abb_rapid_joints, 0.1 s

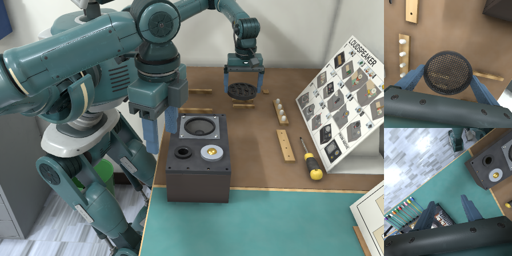R joints 143 60 -114 103 -60 106 45, 382 -311 309, 0 1 -100, 5 100 1, 56. L joints 117 63 -115 120 -81 83 -16, 388 271 118, 1 1 -100, -94 -34 -1, 100. Torso joints 320. Base. Camera 610 -732 656, -31 76 -57, 93 38 0
T_ROB_R: MoveAbsJ [142.9,60.5,-114.4,103.4,-60.1,106.2,44.7], vmax, fine, tool0;
T_ROB_R: g_MoveTo 56.4;
T_ROB_L: MoveAbsJ [117.2,63.1,-115.4,120.0,-80.8,83.5,-16.5], vmax, fine, tool0;
T_ROB_L: g_MoveTo 100.1;
Set_torso [320.2];
Set_base [0.0,0.0,0.0];

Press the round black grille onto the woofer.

T_ROB_R: MoveAbsJ [142.9,60.5,-114.4,103.5,-60.1,106.2,44.7], vmax, fine, tool0;
T_ROB_L: MoveAbsJ [117.8,55.3,-113.8,122.1,-77.6,81.6,-7.6], vmax, fine, tool0;
T_ROB_L: g_MoveTo 90.1;
Set_base [0.1,-0.1,0.0];
